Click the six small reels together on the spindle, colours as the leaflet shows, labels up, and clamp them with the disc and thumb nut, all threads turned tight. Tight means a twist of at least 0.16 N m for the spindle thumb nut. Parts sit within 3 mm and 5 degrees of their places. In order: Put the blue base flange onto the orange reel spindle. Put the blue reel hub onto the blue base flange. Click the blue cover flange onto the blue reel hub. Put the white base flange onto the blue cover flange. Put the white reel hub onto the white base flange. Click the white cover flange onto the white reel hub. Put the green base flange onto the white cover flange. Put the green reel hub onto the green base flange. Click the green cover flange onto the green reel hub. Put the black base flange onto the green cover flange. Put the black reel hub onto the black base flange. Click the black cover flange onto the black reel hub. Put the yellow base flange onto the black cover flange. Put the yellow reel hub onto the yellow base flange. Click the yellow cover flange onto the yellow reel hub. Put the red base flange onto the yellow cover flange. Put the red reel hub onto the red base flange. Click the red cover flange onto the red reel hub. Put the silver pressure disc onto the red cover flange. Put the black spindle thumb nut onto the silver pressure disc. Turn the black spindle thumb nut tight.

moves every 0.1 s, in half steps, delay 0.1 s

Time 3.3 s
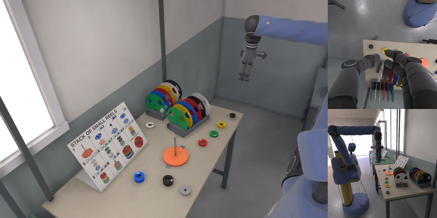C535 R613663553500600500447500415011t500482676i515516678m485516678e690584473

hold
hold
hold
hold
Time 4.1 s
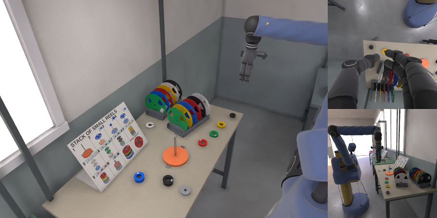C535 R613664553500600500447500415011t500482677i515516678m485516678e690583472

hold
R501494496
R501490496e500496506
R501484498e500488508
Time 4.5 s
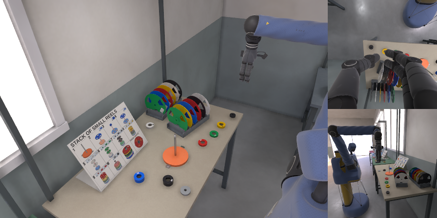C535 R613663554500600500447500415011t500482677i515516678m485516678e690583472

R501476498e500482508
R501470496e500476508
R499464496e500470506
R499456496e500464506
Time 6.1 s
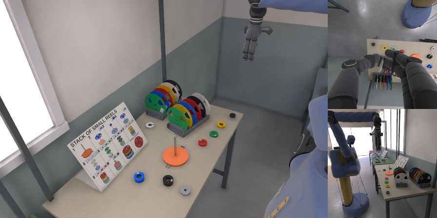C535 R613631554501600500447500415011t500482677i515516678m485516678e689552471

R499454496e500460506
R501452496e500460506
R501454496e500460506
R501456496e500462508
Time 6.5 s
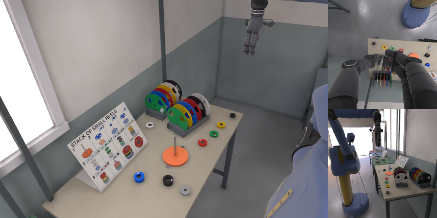C535 R613621554500600500447500415011t500482677i515516678m485516678e689543471

R501456496e500462508
R501456496e500462508
R501456496e500462506
R501456496e500462508
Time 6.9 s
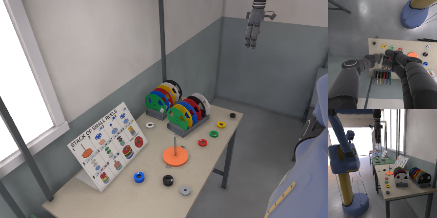C535 R613612554501600500447500415011t500482677i515516678m485516678e689534471

R501454496e498460506
R499454496e498460506
R499456496e500462508
R501454496e500462508
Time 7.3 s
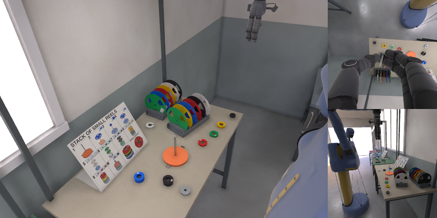C535 R613603554500600500447500415011t500482677i515516678m485516678e689525471

R501454496e500462506
R501456496e500462506
R501456496e498462506
R501458496e500462508
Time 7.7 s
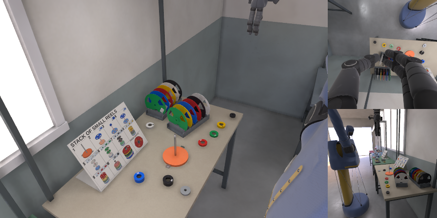C535 R613595554500600500447500415011t500482677i515516678m485516678e689516471

R499454496e498460506
R501456496e500462508
R502454494e500462506
R502456494e500462508
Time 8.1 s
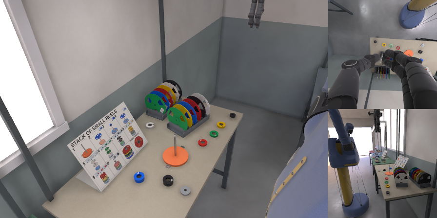C535 R613586554501600500447500415011t500482677i515516678m485516678e689507471

R501454496e498460508
R501454496e498460508
R499454496e498460506
R499456496e500462508
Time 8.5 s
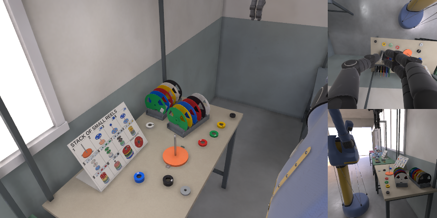C535 R613577554501600500447500415011t500482677i515516678m485516678e689498471

R501456496e500462508
R501458496e502462509
R502462494e505464512
R502468494e507468512
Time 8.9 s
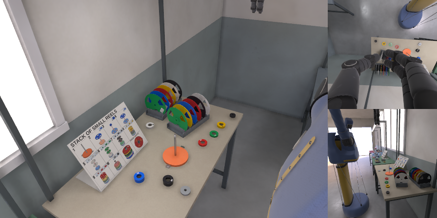C535 R613568554500600500447500415011t500482677i515516678m485516678e689489471

R501474496e503478511
R501480496e500486508
hold
hold
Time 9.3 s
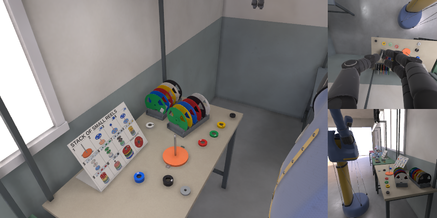C535 R613564554500600500447500415011t500482677i515516678m485516678e690484472

hold
hold
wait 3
R503496497
R505498497
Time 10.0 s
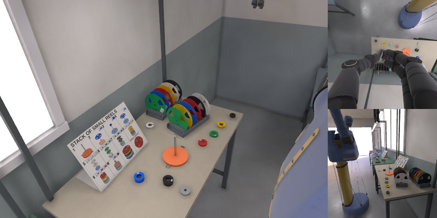C535 R613564554500600500447500415011t500482677i515516678m485516678e690484472

R509502498499502502500
R511504499
R514506502499502502500
R516508503499504504500
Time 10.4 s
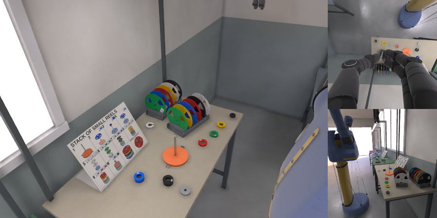C535 R614565554500600499446499416011t500482677i515516678m485516678e692485473

R518510503499504504500
R522512504499504504500
R522516504499504504500
R524518505498504506500
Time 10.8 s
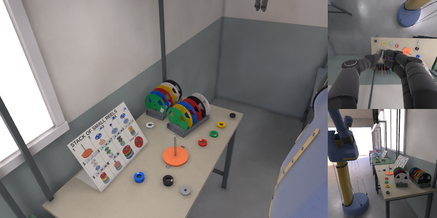C535 R619568556497600498444497418011t500482677i515516678m485516678e696488474

R525520507498504506500
R527524508498506506500
R525528506498506506500e533528516
R525530506498504506500
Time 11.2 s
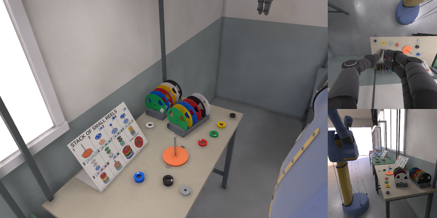C535 R624574559492600497441493420011t500482677i515516678m485516678e704493477

R525532507498504506500
R525536507496506507500
R525540507496506507500
R523544507496506507500
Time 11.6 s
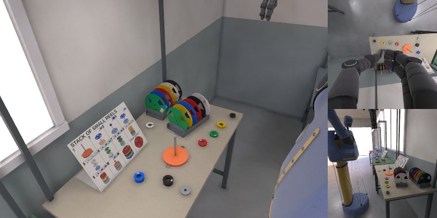C535 R629582561487599494438488422011t500482677i515516678m485516678e712500480

R519546506495506509500
R515550505495506509500
R513554504495506509500
R510556503495504509500
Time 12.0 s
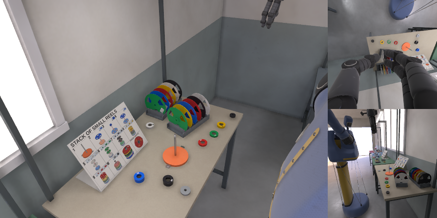C535 R632591563481598492436482425011t500482677i515516678m485516678e721511484

R503556503495504509500
R499560502493504508500
R494562498493504508500
R489564497493504508500e529574536
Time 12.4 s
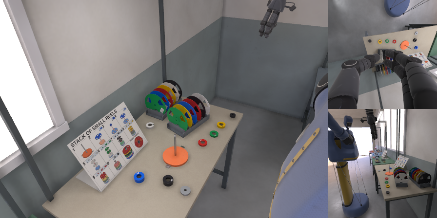C535 R633606564474596487435473429011t500482677i515516678m485516678e729524490

R483564495495502509500e526578537
R478564496495502509500e520578537
R473562494493502510500e516576536
R469562493493502510500e512576537
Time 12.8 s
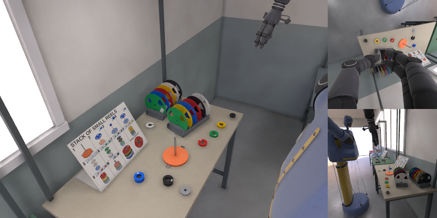C535 R628620564467593484436465431011t500482677i515516678m485516678e734539497

R465560492495502509500e508576536
R461556490496502507500e504576537
R457552489496502507500e500572535
R453552488496502507500e496570534
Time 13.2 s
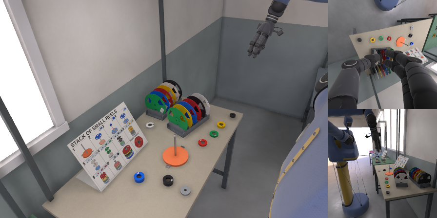C535 R620633563461590480438458434011t500482677i515516678m485516678e736555504

R452550486496500507500e492570535
R448548485496500507500e488564534
R444544483496500507500e483562535
R441542482496500505500e481564536
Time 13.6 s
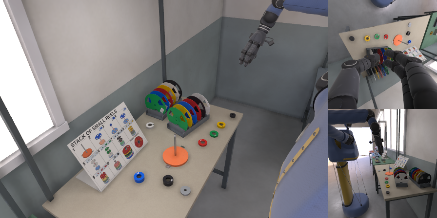C535 R611643561457588477440454435011t500482677i515516678m485516678e735569512

R435538480496500505500e476562537
R434536478498500506500e469556534
R434532476499500504500e469550533
R436528477499498504500e467544532
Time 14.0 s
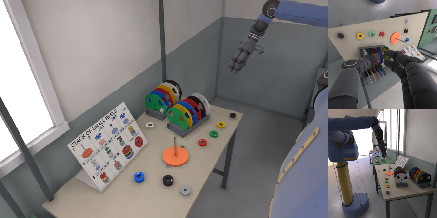C535 R595653557454585474442449437011t500482677i515516678m485516678e730583520

R440526478499500502500e464540531
R447524482e467538528
R455522484501502498500e469534526
R460522486e470526522
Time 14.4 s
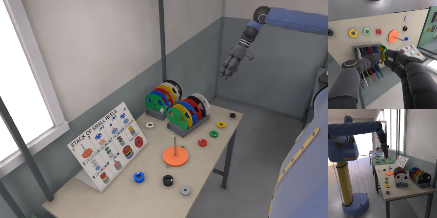C535 R583660553454585474442448437011t500482677i515516678m485516678e722592526

R462520487503502497500e468522522
R462518487504502495500e468518524
R460514486504502495500e466516523
R462512487506502495500e466514521
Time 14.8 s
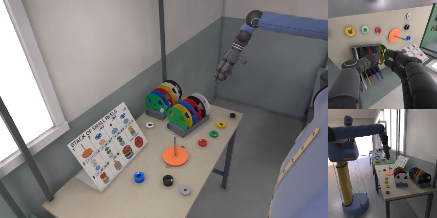C535 R576664551455586475440451437011t500482677i515516678m485516678e715597532

R462510489506502495500
R464508489505500497500
R464508489506500495500
R466504490507502496500
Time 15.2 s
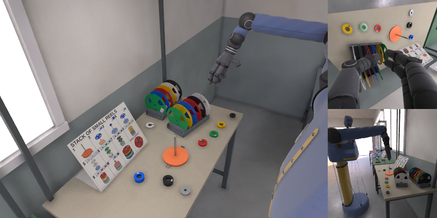C535 R567667550458588478438455436011t500482677i515516678m485516678e707600536

R466502490507502496500
R467500490507502496500
R467498492508500494500
R467496492509500497500
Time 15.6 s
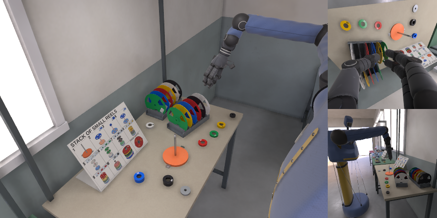C535 R559669548461591484436461434011t500482677i515516678m485516678e699602540

R468494495509500497500
R473494494509502497500
R475492494510502495500
R476490497510502495500
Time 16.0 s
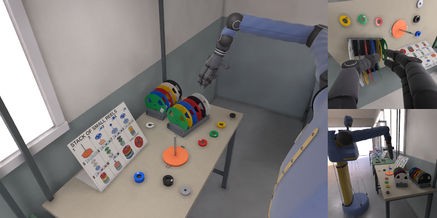C535 R553668548463592489435466432011t500482677i515516678m485516678e690604544

R476488497509500497500
R476488497509500497500
R480488498511502497500
R480488498511502497500
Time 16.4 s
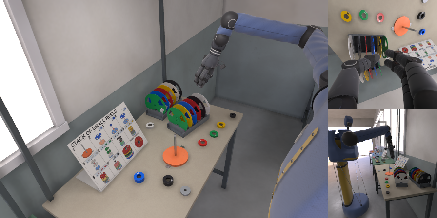C535 R548666548466594496433473430011t500482677i515516678m485516678e682605546

R484486499509502497500
R483484501509502497500
R485484502509502497500
R487484500511500497500
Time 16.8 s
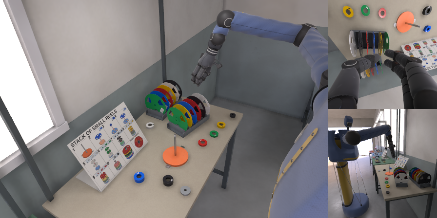C535 R544664550468595503432480430011t500482677i515516678m485516678e676604548

R487484500509500497500e494434498
R489484501509502498500e502382492
R489482503509502498500e502388492
R490480505511504497500e493404494
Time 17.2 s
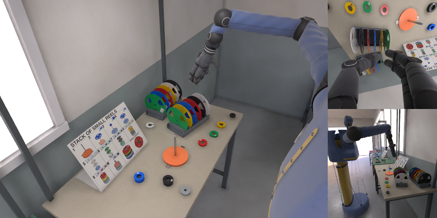C535 R541662550470595508432484429011t500482677i515516678m485516678e673596549

R491480510513504498500e493420494
R491476510513504498500
R493478508511502497500
R494482505509502498500
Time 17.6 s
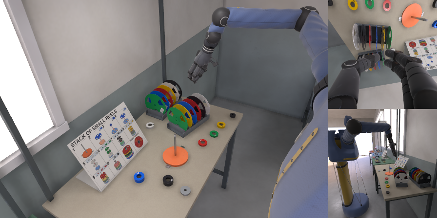C535 R540660552471595513431489429011t500482677i515516678m485516678e671583548

R498490501506502500500e496490499
R496488501
R496488501504500499500
R498490499504500499500
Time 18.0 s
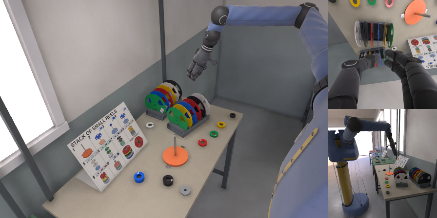C535 R539657553472594518430493429011t500482677i515516678m485516678e669579548

R499492498
R499492498502502499500
hold
hold
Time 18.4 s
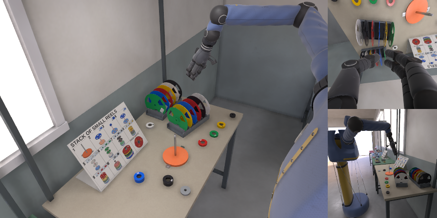C535 R538656554473594521429495430011t500482677i515516678m485516678e668578548

hold
R501508496e506504500
R501522496e508506500
R501544498e506516502
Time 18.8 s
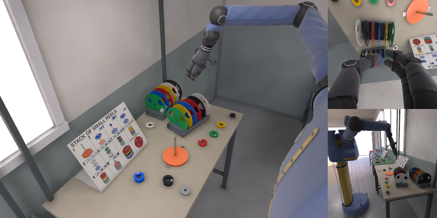C535 R538657554473594521429495430011t500482677i515516678m485516678e667578548

R501564498e510524503
R501588496502498501500
R501598496
R501596496
